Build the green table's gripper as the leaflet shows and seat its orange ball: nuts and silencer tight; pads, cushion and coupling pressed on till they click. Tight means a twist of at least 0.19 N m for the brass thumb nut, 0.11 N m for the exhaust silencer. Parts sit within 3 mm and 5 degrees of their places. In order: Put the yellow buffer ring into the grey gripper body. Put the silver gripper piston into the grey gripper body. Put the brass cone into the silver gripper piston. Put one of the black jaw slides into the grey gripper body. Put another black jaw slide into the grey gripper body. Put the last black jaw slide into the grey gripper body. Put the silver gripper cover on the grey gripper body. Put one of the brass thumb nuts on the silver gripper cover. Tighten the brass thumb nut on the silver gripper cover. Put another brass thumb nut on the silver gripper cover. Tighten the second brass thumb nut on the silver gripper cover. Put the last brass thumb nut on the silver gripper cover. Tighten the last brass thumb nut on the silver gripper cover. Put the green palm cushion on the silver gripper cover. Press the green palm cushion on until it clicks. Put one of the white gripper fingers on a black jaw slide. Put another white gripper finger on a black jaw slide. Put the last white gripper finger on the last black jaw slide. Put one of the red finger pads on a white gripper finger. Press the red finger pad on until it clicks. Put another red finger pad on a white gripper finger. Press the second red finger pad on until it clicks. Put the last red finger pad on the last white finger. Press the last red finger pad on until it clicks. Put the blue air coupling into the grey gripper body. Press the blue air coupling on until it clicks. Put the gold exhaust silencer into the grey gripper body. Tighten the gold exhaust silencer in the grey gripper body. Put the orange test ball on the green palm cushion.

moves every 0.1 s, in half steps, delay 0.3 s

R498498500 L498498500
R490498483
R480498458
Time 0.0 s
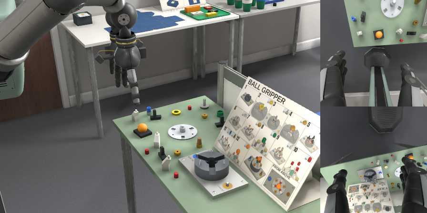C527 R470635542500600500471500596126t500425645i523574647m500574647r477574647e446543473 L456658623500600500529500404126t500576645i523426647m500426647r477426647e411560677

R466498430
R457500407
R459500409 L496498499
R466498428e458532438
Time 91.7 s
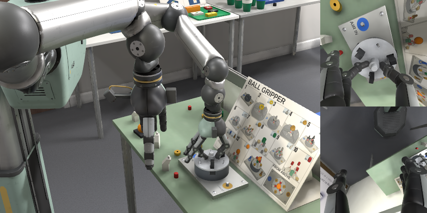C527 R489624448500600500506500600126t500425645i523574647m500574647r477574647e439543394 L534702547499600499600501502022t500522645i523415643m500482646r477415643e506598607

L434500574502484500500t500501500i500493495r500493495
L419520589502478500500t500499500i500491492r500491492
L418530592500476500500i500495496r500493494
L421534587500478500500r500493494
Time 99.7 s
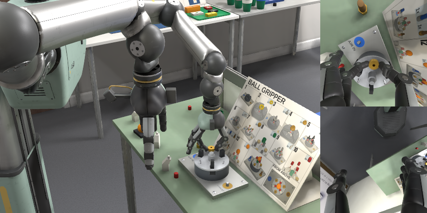C527 R489624448500600500506500600126t500425645i523574647m500574647r477574647e439543394 L535702558501600500600499493020t500520645i523422645m500483646r477421644e504596616

L496498502t500496499m500506498
Lt500499500m500501500
Lt500501500m500499500
Lm500499500
Lt500501500m500499500
Lm500499500
Lt500502500m500497500
Lt500503499
Lt500502499
Li500492496m500498500r500492496
L498490502t500499500i500485491r500484491
L498474504494502501500t500499500i500484491r500484490
L498470504i500485490r500486490
L498484502496500498500i500490492r500491493
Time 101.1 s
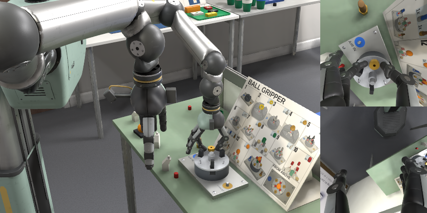C527 R489624448501600500506500600126t500425645i523574647m500574647r477574647e439543394 L535702558501600500600499493029t500525645i523421644m500478647r477420644e503596616

Lr500494495
L498500500500500500500i500497498r500496497
Li500498498
Li500496497
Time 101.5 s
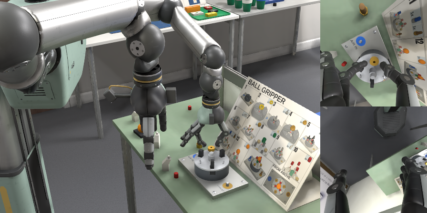C527 R488624449501600500506500600126t500425645i523574647m500574647r477574647e439543394 L535697559501600497600498492029t500524645i523403634m500478647r477401632e502594620

Li500496496
Lt500497500m500504500
Lt500496500m500505500
L498498502t500496500m500505500
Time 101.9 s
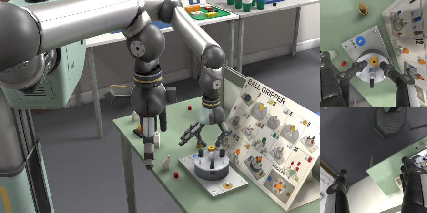C527 R489624448500600500506500600126t500425645i523574647m500574647r477574647e439543394 L535697558501600497600499492029t500524645i523401632m500478647r477397629e502594619

Lt500496501m500505500
Lt500496501m500504500
Lt500498500m500501500
L498500500t500493498i500502502m500512496r500501501
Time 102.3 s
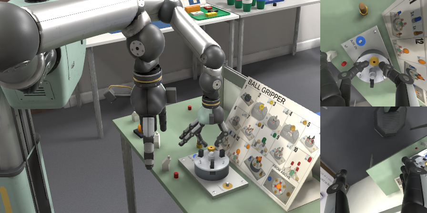C527 R489624448500600500506500600126t500425645i523574647m500574647r477574647e439543394 L535697559501600497600499492021t500521644i523398629m500482647r477397629e502594620

L498506500t500498500i500499500m500501500r500501500
L498514500t500494498i500501501m500507497r500501501
L498522500t500501501i500499499m500496502r500499499
L500526500500520500500m500495503
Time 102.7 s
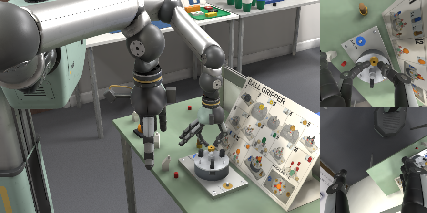C527 R489624448500600500506500600126t500425645i523574647m500574647r477574647e439543394 L535697559501600497600499492012t500517645i523398629m500487646r477397629e502594620

L500520502500556500500t500501501m500496503
L498516502500582498500t500496499i500502502m500504500r500501501
L498514500500590498500t500491497i500506505m500511497r500503503
L498514500500590498500t500489495i500506505m500515494r500506505
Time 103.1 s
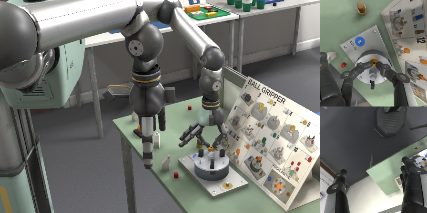C527 R488624449501600500506500600126t500425645i523574647m500574647r477574647e439543394 L535699558501600497599498486007t500514644i523398629m500490644r477398630e503594619

L496512502500590498500t500491496i500506505m500513495r500508506
L490510505502590498500t500497499i500506505m500504499r500507505
L492510505502592498500t500500501i500507505m500500501r500506504
L493510507502590498500t500502502i500507505m500497503r500506504
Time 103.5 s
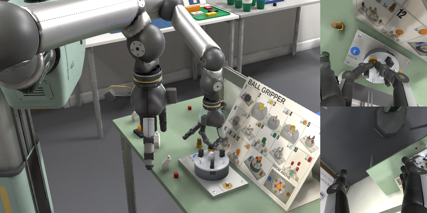C527 R489624448500600500506500600126t500425645i523574647m500574647r477574647e439543394 L536699558501600496571496430000t500509642i523402633m500496642r477402633e504591617

L493512507502590498500t500503502m500495503r500504502
L495512507502590498500t500504502i500502501m500494503r500501500
L495514507502590500500i500498498m500493503r500498498
L495514507502586500500t500504502i500496497m500493504r500494496
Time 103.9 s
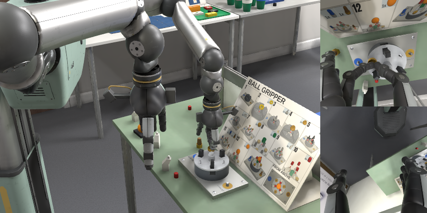C527 R488624448501600500506500600126t500425645i523574647m500574647r477574647e439543394 L536699558502600496511496401000t500510642i523409639m500496642r477410639e505586615

L495514507502556500500i500494496r500493496
L497514506500522500500i500494496m500493504r500494496
Li500495496r500496497
Li500496497m500492504r500497497
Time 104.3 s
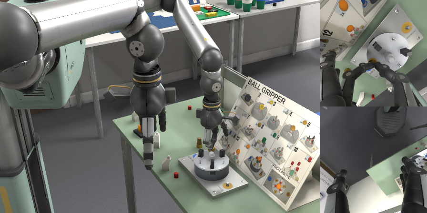C527 R488624448501600500506500600126t500425645i523574647m500574647r477574647e439543394 L536699558501600496446497416000t500510642i523410638m500495642r477410639e506582612

L500500502500500500500t500504503r500497497
L497494506502500500500i500498498r500497498
L493492509502494500500i500499499
L493494509502458502500t500502501i500495496m500493503r500496497
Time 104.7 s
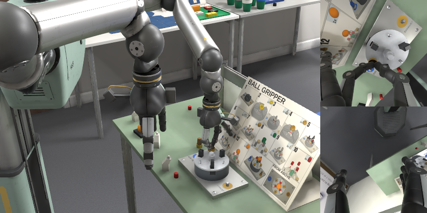C527 R488624448501600500506500600126t500425645i523574647m500574647r477574647e439543394 L536699558501600496438497421000t500510642i523403634m500495642r477404634e506581612

L494496505500420504500m500494502
L496498502500436502500m500498501
L500498502500476500500t500501500
hold
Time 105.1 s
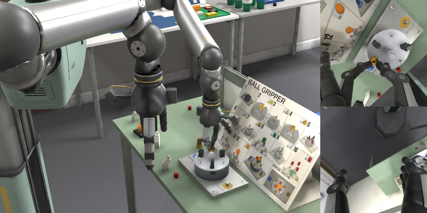C527 R489624448500600500506500600126t500425645i523574647m500574647r477574647e439543394 L535698559501600497450498414009t500514645i523400631m500488646r477400631e506581614

L498498500500500500500
L498498500500472500500
L500496498498430500500
L500496498498404502500
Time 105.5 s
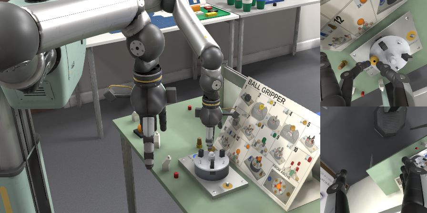C527 R489624448501600500506500600126t500425645i523574647m500574647r477574647e439543394 L535698559500600497476497403012t500515645i523397629m500486647r477398630e505583615

L500498500498396504500
L500500500498394504500
L498500500500394504500
L496500500500394504500
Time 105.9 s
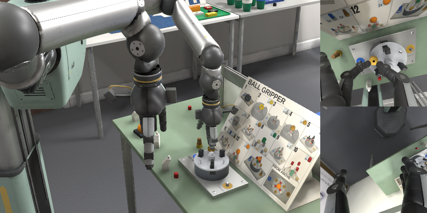C527 R489624448500600500506500600126t500425645i523574647m500574647r477574647e439543394 L535697558501600496521496402012t500515645i523397629m500486647r477398630e504587617

L498498502500394502500e496522502
L498498502500394502500
L498500500500394504500
L498500500500394504500
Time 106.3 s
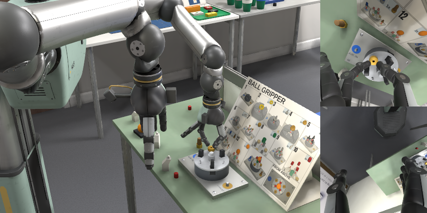C527 R489624448500600500506500600126t500425645i523574647m500574647r477574647e439543394 L535697558500600496585498448012t500515645i523397629m500486647r477398630e503593619

L498498502500396504500
L498498502498396504500e496516502
L498498500498394502500
L496500500500394502500e502502496
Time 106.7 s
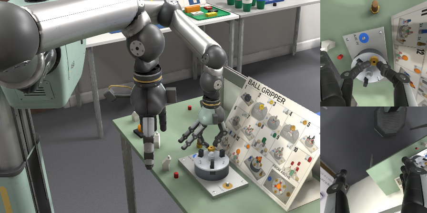C527 R489624448501600500506500600126t500425645i523574647m500574647r477574647e439543394 L535697558501600497597500526012t500515645i523397629m500486647r477398630e502598620

L498500502500394504500
L500498500498394504500e503498494
L498500502498394504500e502498498
L498498502500396504500
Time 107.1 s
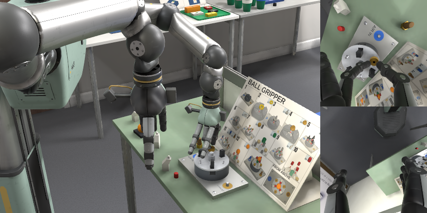C527 R489624449500600500506500600126t500425645i523574647m500574647r477574647e439543394 L535698558501600496548503588012t500515645i523397629m500486647r477398630e501600621

L496498502500396504500e502502496
L498498500498396502500
L498498500498394502500e502492500
L496500502500394504500
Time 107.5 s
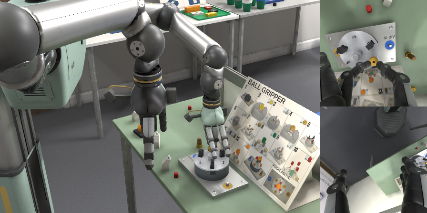C527 R489624448500600500506500600126t500425645i523574647m500574647r477574647e439543394 L535698558500600496469504595012t500515645i523397629m500486647r477398630e500601621

L498498500500396504500
L498502500498394504500e496520498
L498502502498394504500
L498508502500422502500
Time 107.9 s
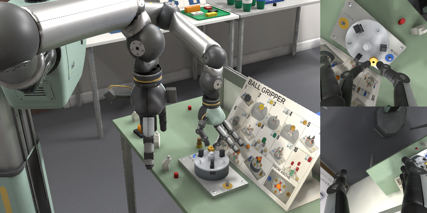C527 R489624448501600500506500600126t500425645i523574647m500574647r477574647e439543394 L535697558501600496410503544012t500515645i523397629m500486647r477398630e501601621

L498520502500466500500
L496520500500524500500
L494518501502578498500m500499501e507490491
L494518501502608498500m500499501e509482491
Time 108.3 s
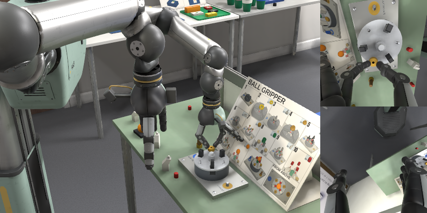C527 R489624448500600500506500600126t500425645i523574647m500574647r477574647e439543394 L536698558501600496404500473012t500515645i523397629m500486647r477398630e499605621

L494516503500616498500m500498502e509484491
L494516503500616498500e507484493
L494516503502616498500e507484491
L496516502502618496500e509486487
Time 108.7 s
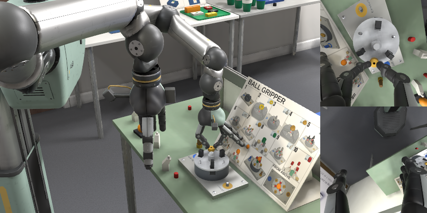C527 R488624448501600500506500600126t500425645i523574647m500574647r477574647e439543394 L536699558502600496402502518011t500516645i523397629m500487645r477398630e500602620

L496516502500618496500e505488493
L496516502500616496500m500497503e507492489
L496516502502618496500
L498516502502616496500m500496503
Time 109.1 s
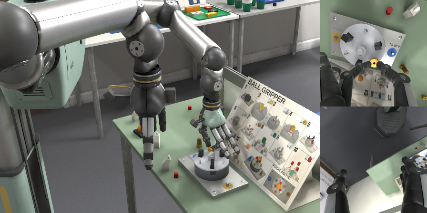C527 R488624448501600500506500600126t500425645i523574647m500574647r477574647e439543394 L536699558501600496450504587011t500516645i523397629m500487645r477398630e502597619

L498518502502618498500
L498518502502618498500e508478483
R500498502 L498518502500618496500m500495503e510476481
L498518502500616496500e508476481
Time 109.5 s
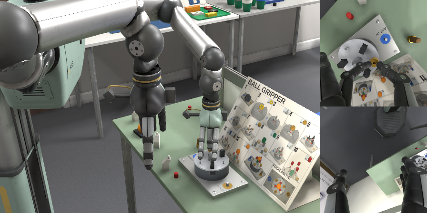C527 R488624448501600500506500600126t500425645i523574647m500574647r477574647e439543394 L535699558501600496534503594011t500516645i523397629m500488646r477398630e503593618

L498518502502616496500m500495504
L498518502502616496500m500494504
L498518502500616496500
L498518502500618496500
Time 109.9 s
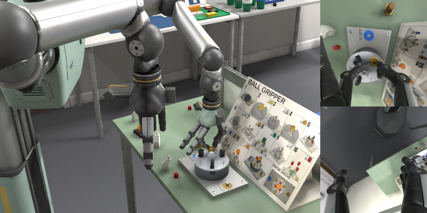C527 R488624448501600500506500600126t500425645i523574647m500574647r477574647e439542394 L535699558501600496594501534011t500516645i523397629m500487646r477398630e505586615

L498518502499618494500e504492483
L498518502499618494500e503498490
L498518502499616494500m500495505e501508494
L498518502500616496500e502512498
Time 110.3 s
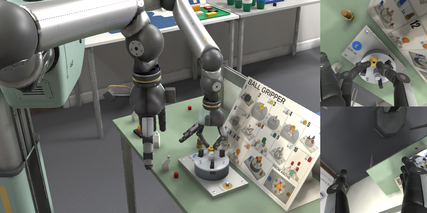C527 R488624448501600500506500600126t500425645i523574647m500574647r477574647e440542394 L535699558500600496587498450012t500515645i523397629m500486646r477398630e506580611

L500518502500616496500e502512498
L498520500498616496500e502510496
L498520498498616496500e502510498
L496510498498588498500e502500496
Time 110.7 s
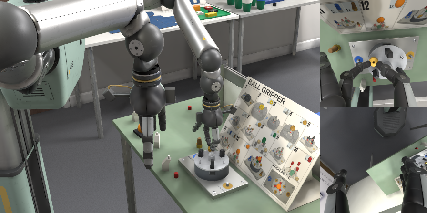C527 R488623448501600500506500600126t500425645i523574647m500574647r477574647e439543394 L535699558501600497517497401012t500515645i523397629m500486646r477398630e507578610

L496496498498540500500m500493505e500494500
L496494500498512500500
L498496502m500494502
Lm500501498
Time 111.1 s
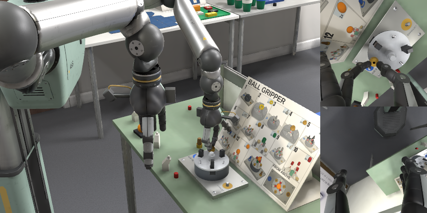C527 R488624449501600500506500600126t500425645i523574647m500574647r477574647e439543394 L536699558501600497443498418012t500516645i523397629m500486647r477398630e507577610

Lm500504496
Lm500505497
Lm500503498
L498500502
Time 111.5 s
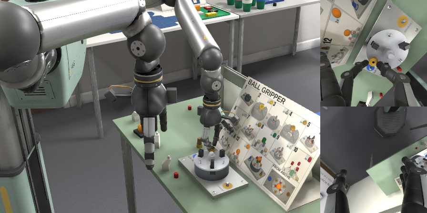C527 R489624448500600500506500600126t500425645i523574647m500574647r477574647e439543394 L536698558501600496439498421017t500516645i523397629m500481650r477398630e506576610

hold
L498500502
L498500502
hold
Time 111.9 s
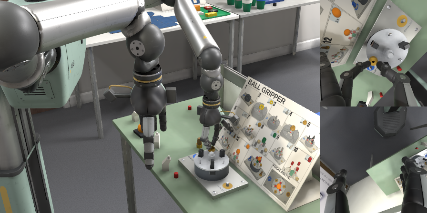C527 R489624448500600500506500600126t500425645i523574647m500574647r477574647e439543394 L535698558501600496439497421012t500516645i523397629m500486647r477398630e506576611

hold
L498498500500454500500e496532521
L498498500500410502500
L496500504498396504500
L498498502498394502500
L498500502500394502500
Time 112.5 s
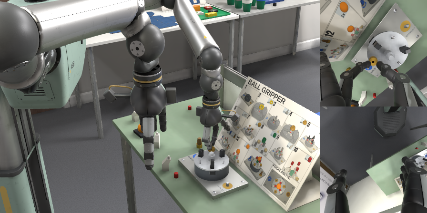C527 R488624448500600500506500600126t500425645i523574647m500574647r477574647e439543394 L535698558501600496459497409012t500516645i523397629m500486647r477398630e506579612

L498498500500394504500
L498498500498396504500
L498500500500394504500
L498500500500394504500
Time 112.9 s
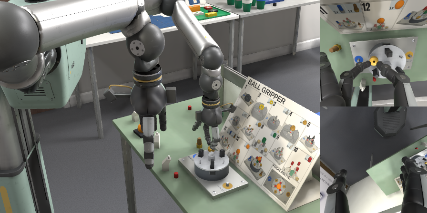C527 R489624449501600500506500600126t500425645i523574647m500574647r477574647e439543394 L535698559501600496538496407012t500516645i523397629m500486647r477398630e504586617

L498500500500394502500e496518502
L498500502500396504500e498508500
L498498502498396504500
L498498502498394504500
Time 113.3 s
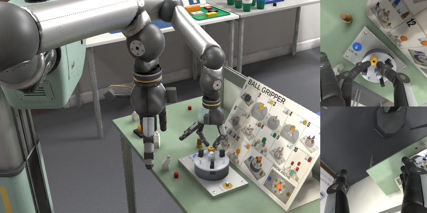C527 R489624448500600500506500600126t500425645i523574647m500574647r477574647e439543394 L535698558501600497593498464012t500516645i523397629m500486647r477398630e503593619

L498498502500392504500
L498500500500394504500e498518498
L498500500500396502500
L498498500500396502500
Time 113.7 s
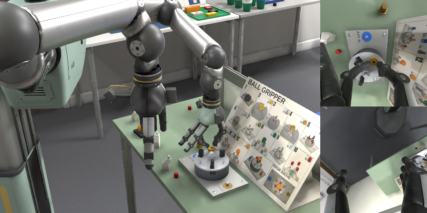C527 R489624448500600500506500600126t500425645i523574647m500574647r477574647e439543394 L535698559500600496590501543012t500516645i523397629m500486647r477398630e502596620

L498498500498394504500e496514500
L498500502498394504500e500504498
L498498502500396504500e502496498
L498498502500394504500
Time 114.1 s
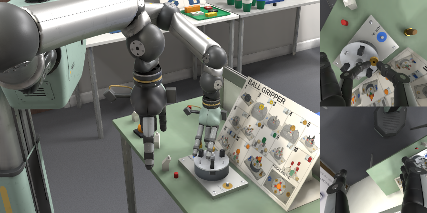C527 R489624448501600500506500600126t500425645i523574647m500574647r477574647e439543394 L535698558501600496532503595012t500516645i523397629m500486647r477398630e501601621

L498498500498394504500e502498498
L496500502498394504500
L498498502500394502500e500504498
L498500502500394504500e503498494
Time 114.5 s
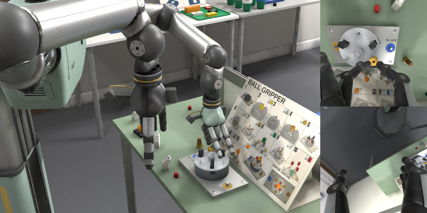C527 R489624448500600500506500600126t500425645i523574647m500574647r477574647e439543394 L535698558500600496453504588012t500516645i523397629m500486647r477398630e500601621

L498500498498396504500
L498502500498394504500e496516500
L498504502500402502500
L498512502500438502500
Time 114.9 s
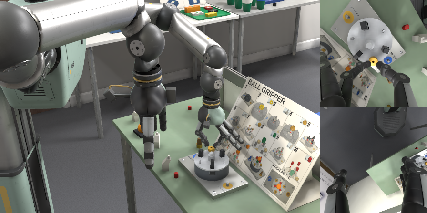C527 R489624448501600500506500600126t500425645i523574647m500574647r477574647e439543394 L535698559501600496404502527012t500516645i523397629m500486647r477398630e500601621

L496520500500488500500
L494520501500546498500
L492518501502592498500m500498503e507488491
L494518503502612500500m500498503e511484487
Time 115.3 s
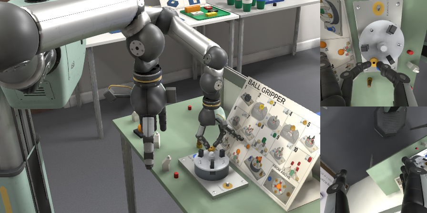C527 R488624448501600500506500600126t500425645i523574647m500574647r477574647e439543394 L536699558502600496404500471011t500516645i523397629m500487645r477398630e499605621

L494518503502618500500m500497504e509484489
L492518503500618498500e507482493
L492518505500618498500m500495504
L492520505502618498500
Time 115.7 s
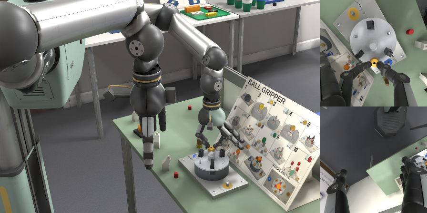C527 R488624448501600500506500600126t500425645i523574647m500574647r477574647e439543394 L536699558502600496407503536010t500516645i523397629m500488644r477398630e501601620

L494520505502616498500m500494505
L494520505502616498500m500493505
L497520506502618498500
L497520506502616498500m500491505
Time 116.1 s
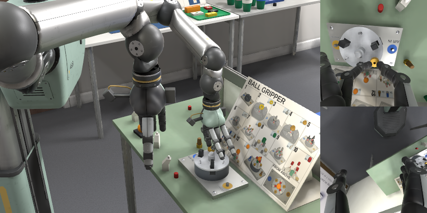C527 R488624448501600500506500600126t500425645i523574647m500574647r477574647e439543394 L536699558501600496468505595010t500516645i523397629m500489645r477398630e502596619

L499520506502616496500t500499500
L499520506502616496500m500490505e508480483
L499520506502616496500t500499500m500490505e508476481
L498520504502616496500m500490505e510482477
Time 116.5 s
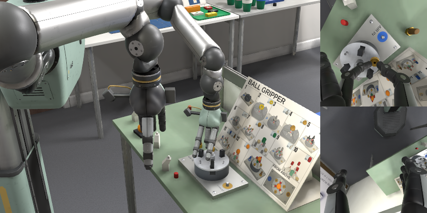C527 R488624448501600500506500600126t500425645i523574647m500574647r477574647e439543394 L535699558500600496552503585010t500516645i523397629m500489645r477398630e504591617

L496522504502618496500m500490505e509482475
L497522506501618494500m500490505e510480477
L497522506501616494500t500501500m500489506e508482477
Re500500500 L499520506499616494500e504494485
